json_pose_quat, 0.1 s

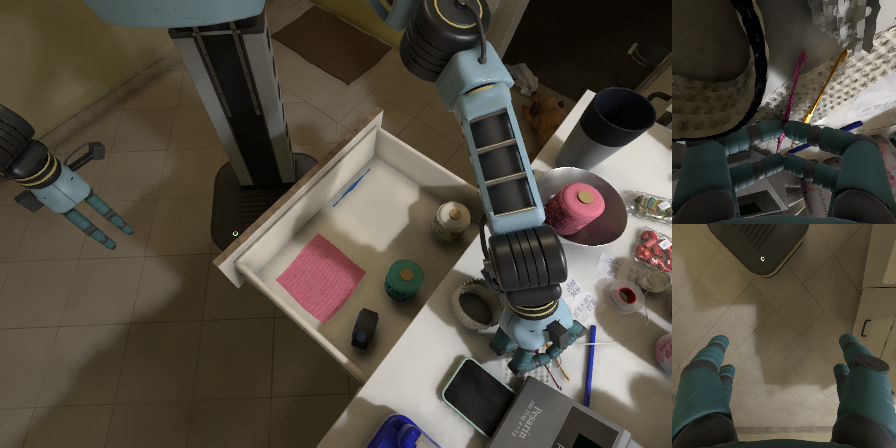R 373 -200 151, 0 0 -100, 71 71 0, 112, tips 19 -66 131, 19 66 131, -19 66 131, -19 -66 131. L 667 525 156, 39 36 -85, -43 89 19, 0, tips 19 7 108, 19 -8 109, -19 -7 108, -19 6 108. Camera 708 225 726, -44 2 -90, 7 100 -1
{"right": {"position": [0.373, -0.200, 0.151], "rotation": [0.001, 0.382, 0.924, 0.001], "gripper": 0.112, "thumb": [0.019, -0.066, 0.131], "index": [0.019, 0.066, 0.131], "middle": [-0.019, 0.066, 0.131], "ring": [-0.019, -0.066, 0.131]}, "left": {"position": [0.667, 0.525, 0.156], "rotation": [0.236, -0.190, 0.942, 0.146], "gripper": 0.000, "thumb": [0.019, 0.007, 0.108], "index": [0.019, -0.008, 0.109], "middle": [-0.019, -0.007, 0.108], "ring": [-0.019, 0.006, 0.108]}}

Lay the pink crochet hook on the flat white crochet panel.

{"right": {"position": [0.373, -0.200, 0.150], "middle": [-0.019, 0.066, 0.132]}, "left": {"position": [0.668, 0.525, 0.149], "rotation": [0.237, -0.190, 0.942, 0.146], "thumb": [0.019, 0.005, 0.106], "index": [0.019, -0.007, 0.109], "middle": [-0.019, -0.005, 0.107], "ring": [-0.019, 0.005, 0.107]}}
